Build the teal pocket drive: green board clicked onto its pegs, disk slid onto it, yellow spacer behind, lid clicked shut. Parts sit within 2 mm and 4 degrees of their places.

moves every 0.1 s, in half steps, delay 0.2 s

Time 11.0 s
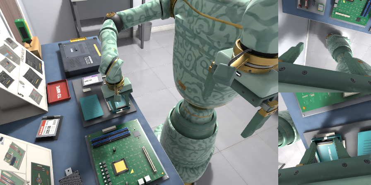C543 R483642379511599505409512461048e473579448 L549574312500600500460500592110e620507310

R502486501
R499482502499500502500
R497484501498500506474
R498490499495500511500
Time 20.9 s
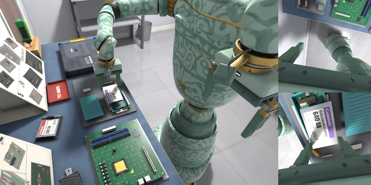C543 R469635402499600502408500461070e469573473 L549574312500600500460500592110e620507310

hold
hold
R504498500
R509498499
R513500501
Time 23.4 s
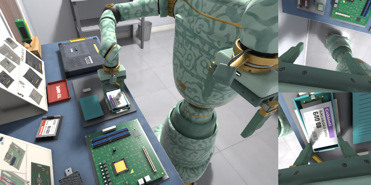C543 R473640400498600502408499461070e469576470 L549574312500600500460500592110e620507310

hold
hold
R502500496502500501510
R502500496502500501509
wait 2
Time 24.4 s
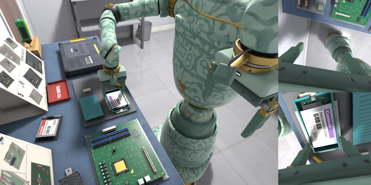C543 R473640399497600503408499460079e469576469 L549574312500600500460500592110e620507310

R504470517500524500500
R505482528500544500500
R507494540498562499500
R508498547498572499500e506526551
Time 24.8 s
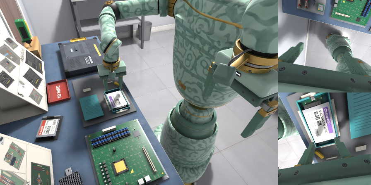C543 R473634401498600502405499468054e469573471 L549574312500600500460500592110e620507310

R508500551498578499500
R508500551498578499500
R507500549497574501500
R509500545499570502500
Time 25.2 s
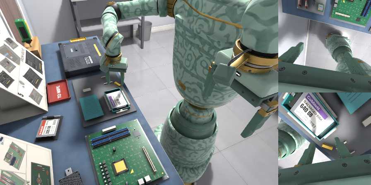C543 R475633412499600501403499525054e471578484 L549574312500600500460500592110e620507310

R506500535500556500500
R504500521500534500500
R502500510500516500500
hold
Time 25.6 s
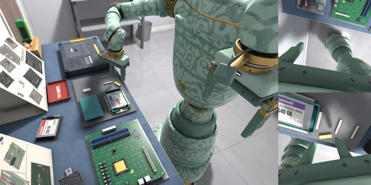C543 R477634420499600500422499563054e473581491 L549574312500600500460500592110e620507310

hold
R500498500
hold
R500502500
R500506500
R500514500
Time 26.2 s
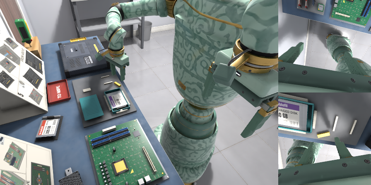C543 R477634421499600500427499568054e474581492 L549574312500600500460500592110e620507310

R501524498
R501530498
R502530501499500497500
R500524500
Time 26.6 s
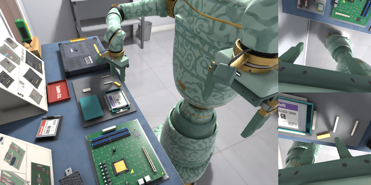C543 R477637420499600500427499568054e474584492 L549574312500600500460500592110e620507310

R500518500500500500500
R500510500
R502504501
hold
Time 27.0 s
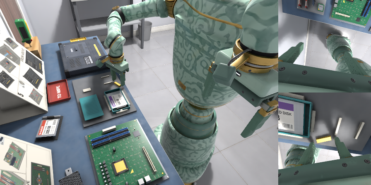C543 R477642420500600500426500568054e475586492 L549574312500600500460500592110e620507310

hold
R500500500500500500476
hold
hold
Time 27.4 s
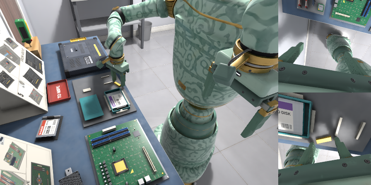C543 R477643421500600500426500568054e475586492 L549574312500600500460500592110e620507310

hold
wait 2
R500490500
R500480500
R500466500
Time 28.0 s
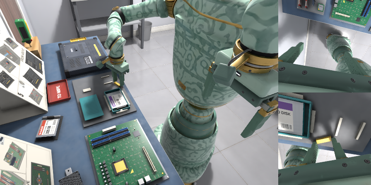C543 R477642420500600500426500568039e475586492 L549574312500600500460500592110e620507310

R500460500500506500500
R498472495500522500500
R498488488500540500500
R497496481500558500500
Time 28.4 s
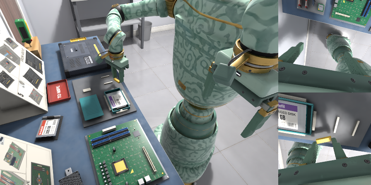C543 R477636420500600500429500570039e474583492 L549574312500600500460500592110e620507310

R494498478500572500500
R495500476500576500500
R495500476500578500500e500514476
R494500478500578500500e495500476
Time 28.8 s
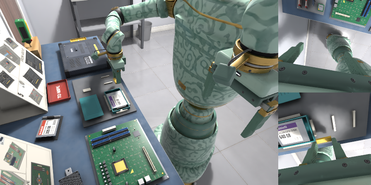C543 R475635416500600500466500594039e474585489 L549574312500600500460500592110e620507310

R495500476500578500500e495496476
R495500476500578500500e495496476
R493498475499578502500e498500475
R494498478501578503500e497500477
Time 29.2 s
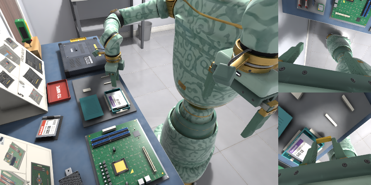C543 R474635411500600500529500596039e473586482 L549574312500600500460500592110e620507310

R494498478500578500500e497498477
R494500478500576500500e496496479
R496500479500572500500e496492479
R496502483500556500500e498496484
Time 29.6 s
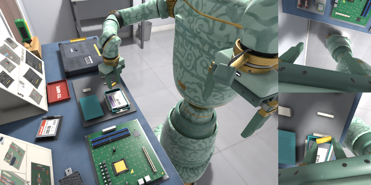C543 R473635406500600500571500570039e472586479 L549574312500600500460500592110e620507310

R498502488500536500500
R500504496500518500500
R500504500
hold
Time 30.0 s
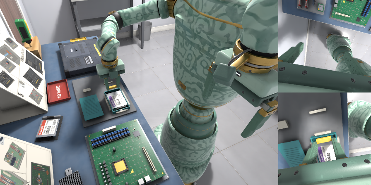C543 R472636403500600501591500541039e472586475 L549574312500600500460500592110e620507310

hold
R500500500
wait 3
R501500498498500499500
R502504496
R502508496496502498500
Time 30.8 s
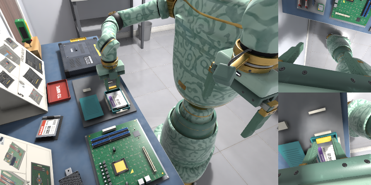C543 R472637403500600500592500540039e472586475 L549574312500600500460500592110e620507310

R502510496
R501510498
R501510498
R500510500
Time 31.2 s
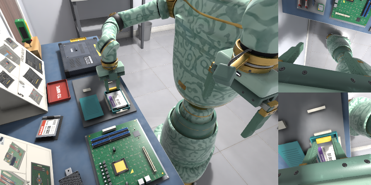C543 R472638402501600499592500539039e472588475 L549574312500600500460500592110e620507310

R502508501
R502506501
R502506501
R500506500
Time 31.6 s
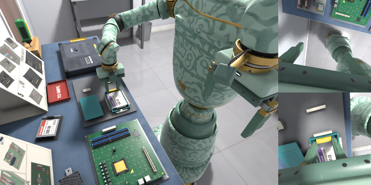C543 R472640402501600498592500539039e473589475 L549574312500600500460500592110e620507310

R500504500
hold
hold
hold
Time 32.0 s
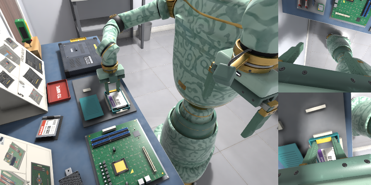C543 R472642402501600498592500539039e473590475 L549574312500600500460500592110e620507310

R502500501500500500510
R502500501500500500507
hold
R500498500
R500494500
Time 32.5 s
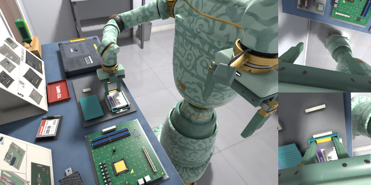C543 R472642402501600498592500539046e473590475 L549574312500600500460500592110e620507310

R500488500
R500476500500500500540
R497462497500500500540
R484462482499498502530
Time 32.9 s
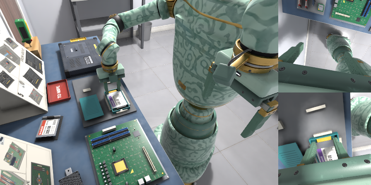C543 R472640402501600498592500539048e473589475 L549574312500600500460500592110e620507310

R466476462
R450488444502500501500
R437496429
R434498426
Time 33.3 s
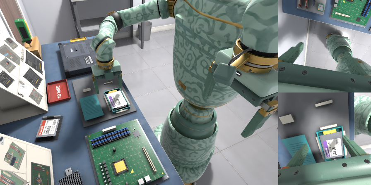C543 R467634397500600498592500540094e471585471 L549574312500600500460500592110e620507310

R439500430
R452500444501500503500
R469498467
R485498485
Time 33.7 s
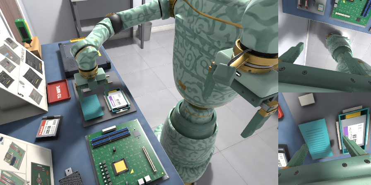C543 R454634382501600500592499539094e472581454 L549574312500600500460500592110e620507310

hold
hold
hold
R500504500
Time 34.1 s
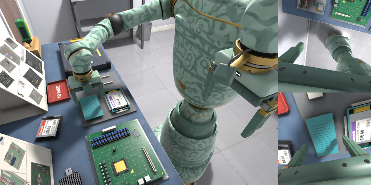C543 R451634379500600500592500540094e473580448 L549574312500600500460500592110e620507310

R500510500
R499518497
R499524497
R500528500
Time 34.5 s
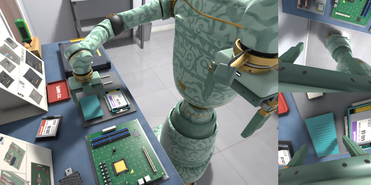C543 R450635379500600500592500539094e473580448 L549574312500600500460500592110e620507310

R500526500
R500518500e500504500
R502512501e497498501
R502506501e499498502
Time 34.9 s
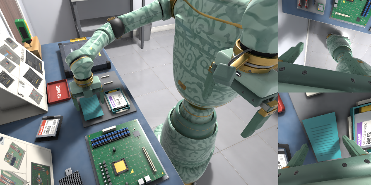C543 R450641379500600500592500539094e474583447 L549574312500600500460500592110e620507310

R500502500
hold
hold
R500498500500500500474
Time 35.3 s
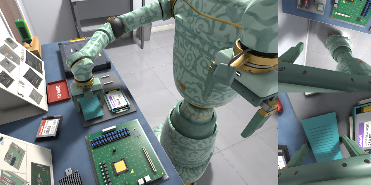C543 R450642379500600500592500539094e474583447 L549574312500600500460500592110e620507310

hold
hold
R502500501
hold
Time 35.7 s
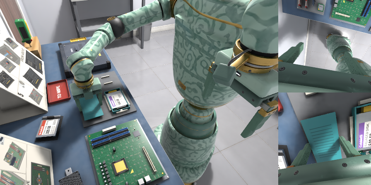C543 R450642379500600500592500539077e474583447 L549574312500600500460500592110e620507310

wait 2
R500492500
R502484501
R506476502
R514472508
R536480518
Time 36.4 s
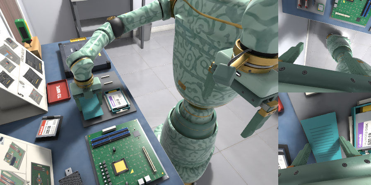C543 R450641379500600500592500539077e474582447 L549574312500600500460500592110e620507310

R560492528
R574498534
R574498534
R554500526
